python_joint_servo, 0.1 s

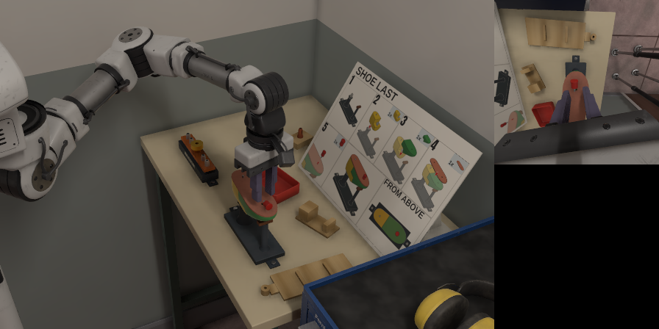R joints -29 102 81 111 -105 -94 3, 633 -214 163, -1 0 -100, -100 -5 1, 24. Torso joints 650. Base. Camera 43 -969 930, 48 65 -59, 81 -59 -1
arm.servo_j([-0.502, 1.780, 1.406, 1.942, -1.837, -1.646, 0.051])
arm.gripper.move(0.024)
torso.move(0.650)
base.move(0.000, 0.000, 0.000)

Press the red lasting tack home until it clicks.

arm.servo_j([-0.472, 1.797, 1.423, 1.920, -1.840, -1.674, 0.053])
arm.gripper.move(0.032)
